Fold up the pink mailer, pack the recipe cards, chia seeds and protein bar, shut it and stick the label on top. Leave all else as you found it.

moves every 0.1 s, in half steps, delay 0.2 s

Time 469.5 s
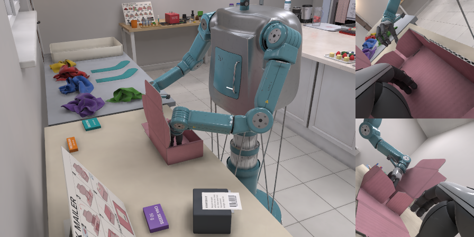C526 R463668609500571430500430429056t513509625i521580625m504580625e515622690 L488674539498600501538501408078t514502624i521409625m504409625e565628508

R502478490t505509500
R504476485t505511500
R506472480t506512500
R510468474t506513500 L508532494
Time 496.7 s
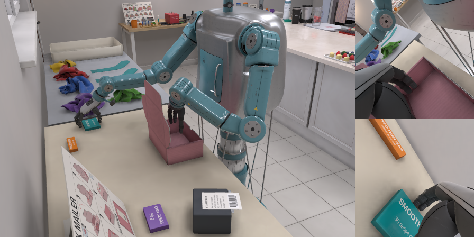C526 R381674608489597522410500457082t516500624i521595625m504597625e473621637 L492647543500600500533500405078t515499625i521406625m504406626e556629495

Rt500505500i501494500m500495500
Rt499500500i501494500m500499500
Rt499503500i500498500
Rt500508500i500496501m500498500
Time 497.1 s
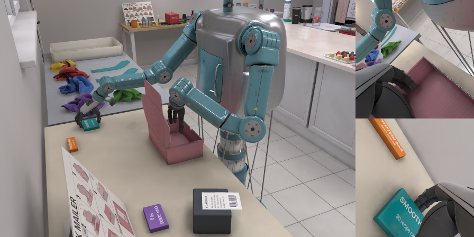C526 R381674608489597522410500457072t516504624i521592625m504592625e473621637 L492648543500600500533500405078t515499625i521406625m504406626e556629495

Rt501513500i500493501m500496500
Rt501513500i500491501
Rt501513500m500494500
Ri500490501
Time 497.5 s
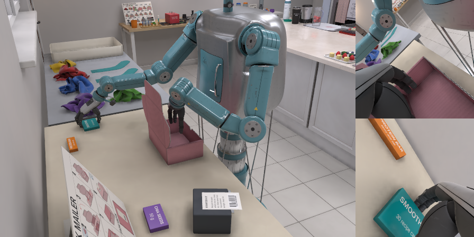C526 R382674608489597522410500457071t515505624i521592625m504592625e473621637 L492647543500600500533500405078t515499625i521406625m504406626e556629495

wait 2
R498456501 L515496460503488501500
R498408501 L531492423503474503500
R499376498500496500500 L542490403504468505500
R502376499500490500500 L542490403504468505500e601478466
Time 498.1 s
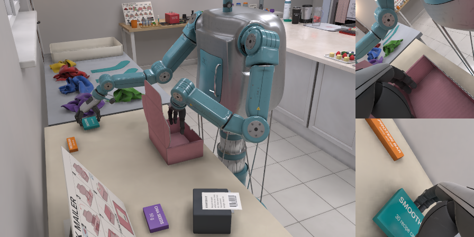C526 R381669608490597522409500458070t516505624i521591626m504591626e473621638 L493647538499600501538502407078t515499625i521406625m504406626e558629493

R498378501500486500500 L540490403504468505500e599474476
R498380501500482500500 L540492403504468505500e596472484
R500380500500478500500 L538490402504468505500e585470490
R502380499500478500500 L531490403504466505500e571474497
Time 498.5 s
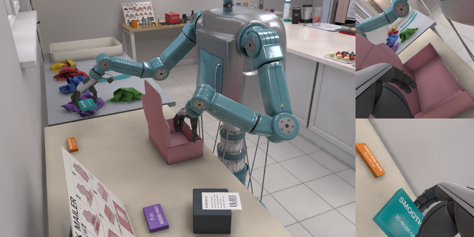C526 R381647608488597521412500452070t516505624i521591626m504591626e470618641 L501645520495600504556506417078t515499625i521406625m504406626e579624486

R500380500500478500500 L513488407504464505500e547482501
R502382499499478498500 L495486410504464505500e521492502
R507382497499478498500 L467482421504464505500
R520386491500476500500 L446482432503466503500
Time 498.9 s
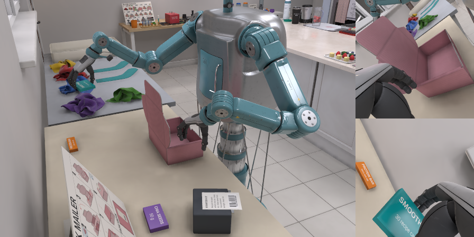C526 R381619608484597519422500438070t516505624i521590626m504591626e462609642 L506642498490599506576512436078t515499625i521406625m504406626e594619485

R543402479500474500500 L426482441504466505500
R568422465500472500500 L422482452504470505500
R587452455500474500500 L446488472502480504500
R597476448500476500500e509516490 L478494490
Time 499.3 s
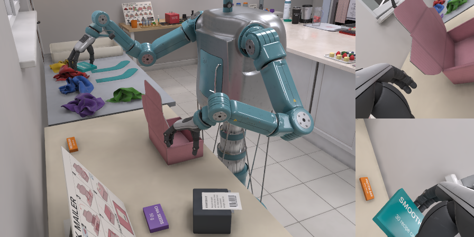C526 R388597605482597516434500425070t516505624i521590626m504591626e456599641 L494639484485599507589516457078t515499625i521406625m504406626e588619482

R605492445501478497500e509516509
R607498446501478497500e504508524
R605504445499478498500e500500530
R605504445499478498500e497494528
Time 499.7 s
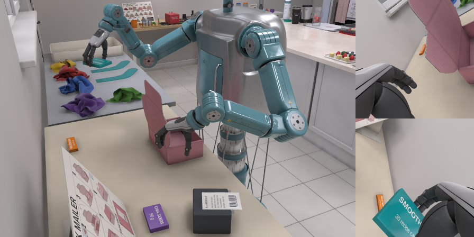C526 R408592594478597513448500415070t516505624i521590626m504591626e457600640 L489637482484598506591517462078t515499625i521406625m504406626e582620481

R606504444499480498500e492484521
R606502444499480498500e489476514
R606502442498478496500e485468507
R606502442498478496500e482460499
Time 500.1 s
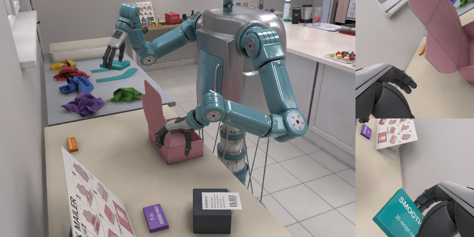C526 R426592584476597510460500408070t516505624i521590626m504591626e456599646 L489637482484598506591517462078t515499625i521406625m504406626e582620481

R606502442499478498500e480454489
R606502444499480498500e479450478
R606502444498480496500e482444469
R607502441498478496500e487452451
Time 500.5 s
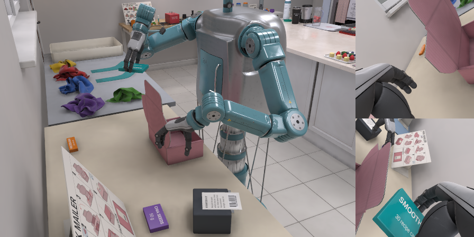C526 R451592571475597507476500403070t516505624i521590626m504591626e452591646 L489637482484598506591517462078t515499625i521406625m504406626e582620481

R606506442498478496500e498474431
R604512443499476498500e502482427
R595534449499474498500e505494443
R583560456499472498500e511518460
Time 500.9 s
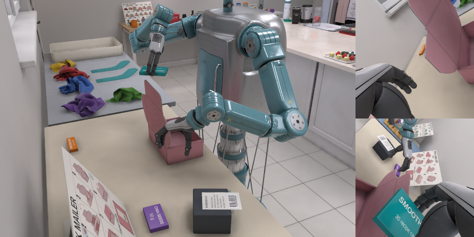C526 R472593559475597503491501400070t516505624i521590626m504591626e450582636 L489637482484598506591517462078t515499625i521406625m504406626e582620481

R557588470499472498500
R534606483499474498500
R515616493499476498500e525586541
R504618500499478498500
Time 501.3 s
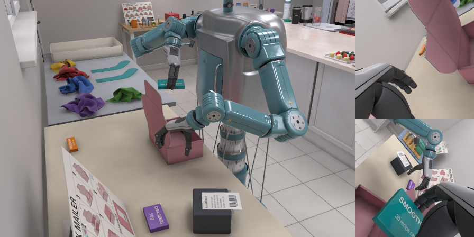C526 R487607551475597498511501401070t516505624i521590626m504591626e452585627 L489637482484598506591517462078t515499625i521406625m504406626e582620481

R499618503497478499500
R498618501498478501500
R498618501500478500500
R501610502500480500500
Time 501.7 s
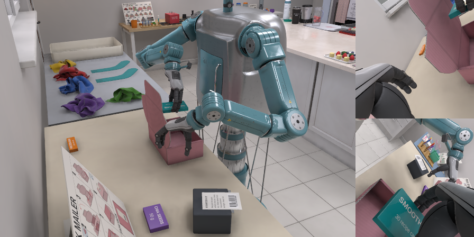C526 R489628550477597494525500403070t516505624i521590626m504591626e457600636 L489637482484598506591517462078t515499625i521406625m504406626e582620481

R501570502
R500526500500496500500
hold
R500498500
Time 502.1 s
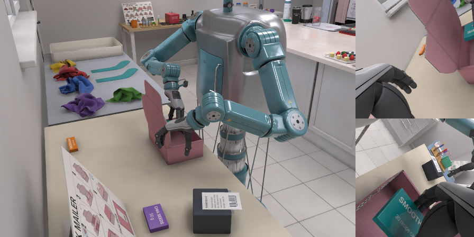C526 R489649551477597491537500407070t516505624i521590626m504591626e462608643 L489637482484598506591517462078t515499625i521406625m504406626e582620481

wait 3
R500498500 L502500499
Ri499492500
hold
hold
R501542488499500498500
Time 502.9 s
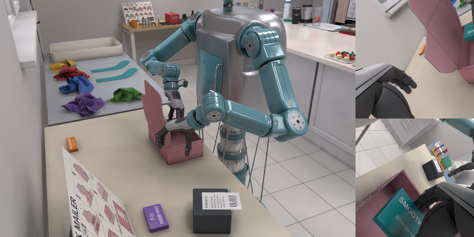C526 R488649551477597491538500407070t516505624i521591626m504591626e462608643 L489637482484598506591517462078t515499625i521406625m504406626e583620481

R503584481
R502600486 L500500500
R503588492
R502566499
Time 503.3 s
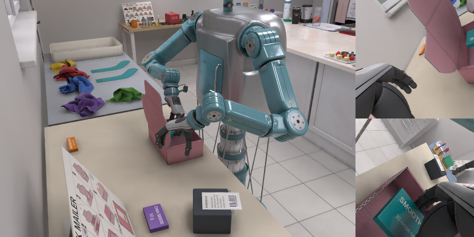C526 R489657549478597491537500407070t516505624i520591626m504591626e464611642 L489637482484598506591517462078t515499625i521406625m504406626e583620481

R501544502t500510500i500494500m501497500
R500520500t500503500i500498500m500499500
Rt500499500i500501500m500501500
R500500500t500499500i500501500m500501500
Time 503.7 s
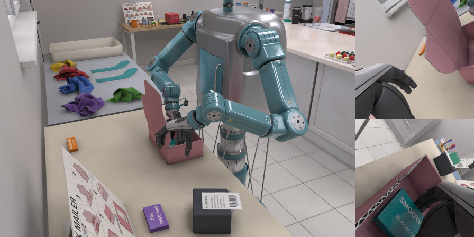C526 R489672548478597491538500407070t516505624i520591625m504591626e469617642 L489637482484598506591517462078t515499625i521406625m504406626e583620481

Rt500498500i500502500m500502500
Rt500498500i500502500m500503500
Rt500493500i500506500m500506500
Rt500493500m500504500
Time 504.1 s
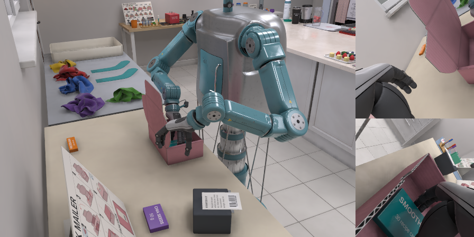C526 R489673548478597491538500407074t516504624i520592625m504592626e469617643 L489637482484598506591517462078t515499625i521406625m504406626e583620481

Ri500502500
Ri501500500
hold
Rt499500500
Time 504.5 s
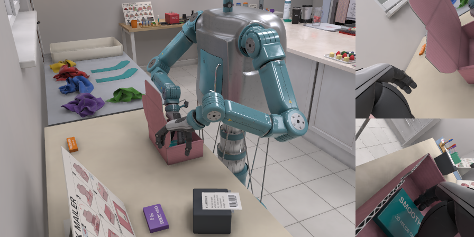C526 R489673548478597491538500407087t516496624i521598625m504597626e469617643 L489637482484598506591517462078t515499625i521406625m504406626e583620481

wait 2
Re505506502
R501500497e526526508
Re547544512
R503500501500498500500e560548513
R501500502e563546509
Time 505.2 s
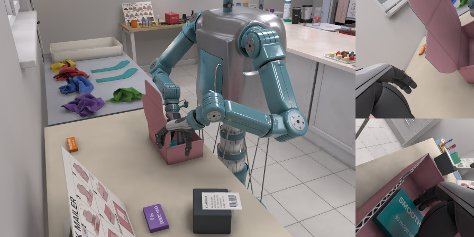C526 R489673547478597491538500407087t515496624i521598625m504597626e471619643 L489637482484598506591517462078t515499625i521406625m504406626e583620481

Re566544506
R500502500e570542500
Re572538494
Re552524494
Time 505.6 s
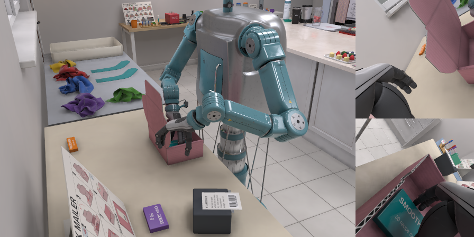C526 R489673548478597491538500408087t515496624i521598625m504597626e484629645 L489637482484598506591517462078t515499625i521406625m504406626e583620481

hold
R500500500
hold
hold
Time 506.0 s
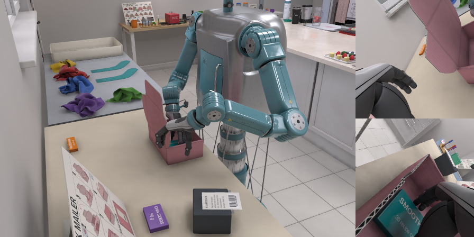C526 R489673548478597491538500408087t515496624i521598625m504597626e494634644 L489637482484598506591517462078t515499625i521406625m504406626e583620481

R503454501 L490512467500484496500t500502500i500498500m500498500
R503410503t500503500i500497500m500498500 L477526434500468491500
R501388506i500498501m500500499 L470532417500460491500e469506499
R495396518499504498500t500507501i500496501m500498500 L470534417500460491500
R480424548498512495500t500501500i500499500m500500499 L472532418500460489500
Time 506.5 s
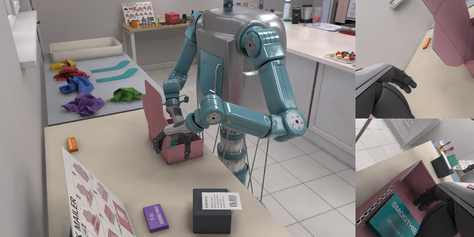C526 R489664548478597490538500408086t515496624i521597625m504597626e492633643 L487640475486599505595515472081t515501625i521405625m504405626e581620481

R462456578495520494500t500504501i500498500m500498501 L472532418500460489500
R454480597495522494500t500499499i500502499m500498500 L472532418498460490500
R452488603496524491500t500501500i500501500m500499500e511482609 L470532417498460490500
R451492601496524491500t500505500i500498500m500498500e516476611 L471532415498460490500
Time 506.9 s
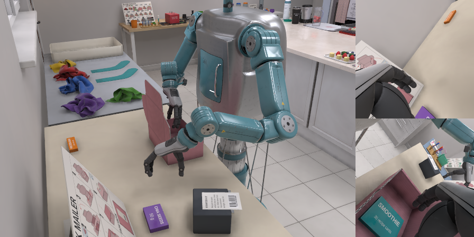C526 R487648555479597490533497406079t515501625i521594626m504596625e488631649 L482646460492600503600508496082t515501625i521405625m504405626e573620480

R449492602494524492500t500501500i499500500m500499500e519464612 L473530420499462492500
R449492602495524494500t500498500i500499500 L483520451498476495500
R449492602495524494500 L492506482
R448492600494526492500 L499500498498498501500
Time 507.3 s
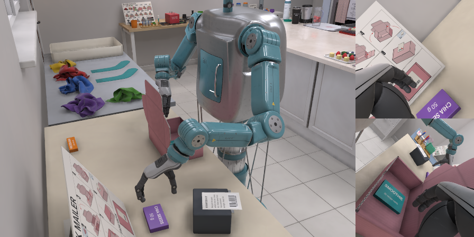C526 R476645578484598489514491401075t515504625i521594626m504594625e491625672 L476654441499600502596500527082t515501625i521405625m504405626e562619478

R444490595494526492500
R430488579496530491500e518440564
R415484555493532490500
R405482512493532490500
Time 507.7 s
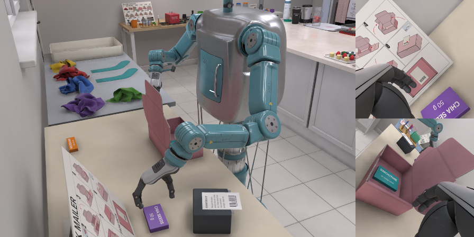C526 R466644596487598487498487401078t515501625i521594626m504593625e496611694 L475654439500600501595500531082t515501625i521405625m504405626e560618478

R403482473493530490500
R407480443494526492500
R416480439495522494500
R448488457498514496500
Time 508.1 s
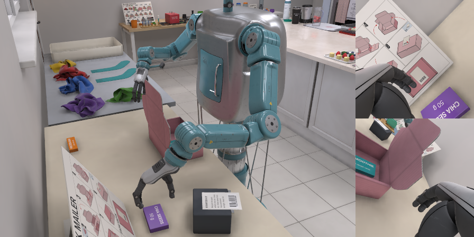C526 R446640603492599485473483405078t515500625i521594626m504593625e492610693 L475654439500600500595500531082t515501625i521405625m504405626e560618478

R481496482
R499500498
hold
hold
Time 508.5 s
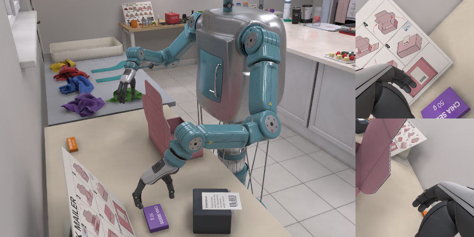C526 R435637594494599484462483409078t515500625i521594626m504593625e483614682 L475655439500600500595500531082t515501625i521405625m504405626e560618478

hold
hold
R501502502
hold
hold
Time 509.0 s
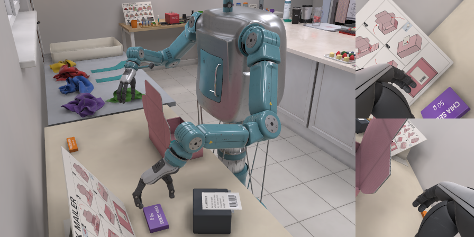C526 R435637594493598484462482409078t515500625i521594626m504593625e484614682 L475654439500600501595500531082t515501625i521405625m504405626e560618478

hold
L492536506
L485572511499502498500
L488586512499502498500
L492572506t500499500i500503500m500502500
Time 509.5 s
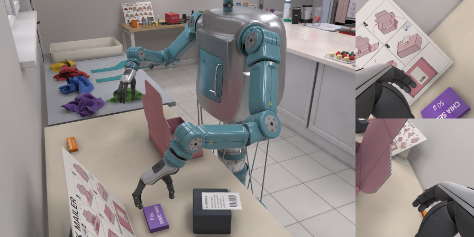C526 R435638595493598484462482409078t515500625i521594626m504593625e484614682 L475657439500600500595500531082t515501625i521405625m504405626e560619479

L499556503t500497500i500505500m500505500
L498538501i500505500
L500520500t500497500i500505500m500505500
Lt500497500i500505500m500505500
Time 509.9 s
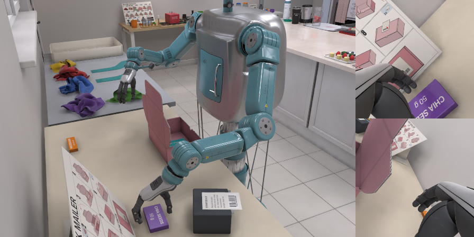C526 R435638595493598484462482409078t515500625i521594626m504593625e484614682 L473672441500600500595499531078t515500625i521407625m504407626e557622483

Li500505500m500505500
Lt500497500i500505500m500505500
Li500505500m500505500
Lt500497500i500505500m500505500
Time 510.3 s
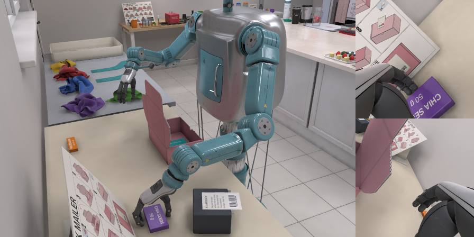C526 R435638595493598484462482409078t515500625i521594626m504593625e484614682 L473674441500600500595500531069t515497625i521414625m504412625e557622483

Li500505500m500505500
Lt500497500i500505500m500505500
Lt500497500i500505500m500505500
Li500505500m500505500
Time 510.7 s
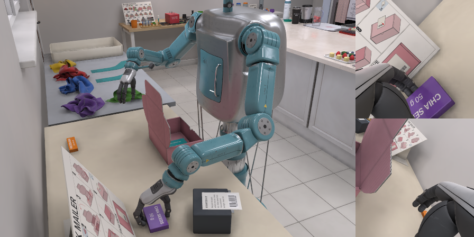C526 R435638595493598484462482409078t515500625i521594626m504593625e484614682 L473674441500600500595500531061t515494625i521420625m504416625e557622483

Lt500502500i501500500m500505500
Li500499500m500505500
Lt500500499i500501500m501500500
Lt500494500i500504500m500501500
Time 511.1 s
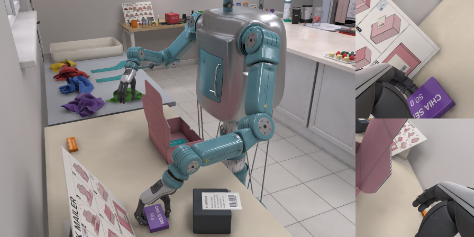C526 R435638595493598484462482409078t515500625i521594626m504593625e484614682 L473674441500600500595500531056t515493625i521422625m504422625e557622483

Lt501489499i500507499m500502499
L500478500t501488500i500508499m500504499
L501434502
L499402513t500488499i500510499m500506499
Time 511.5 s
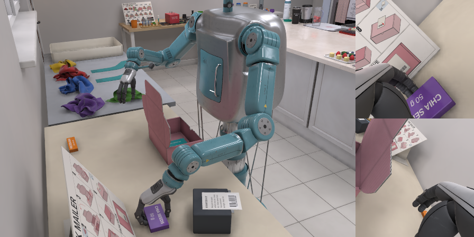C526 R435638595493598484462482409078t515500625i521594626m504593625e484614682 L473674441500600500595500531054t515492624i521423625m504422625e557622483

L499402538
L499422566
L498446589t501487500i499508499
L498462604e507526530
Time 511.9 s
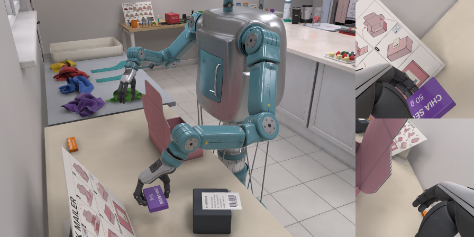C526 R435638595493598484462482409078t515500625i521594626m504593625e484614682 L473656446500600500595500531053t515492624i521425625m504424625e560621481

L500468607
L499476586
L499488542
hold
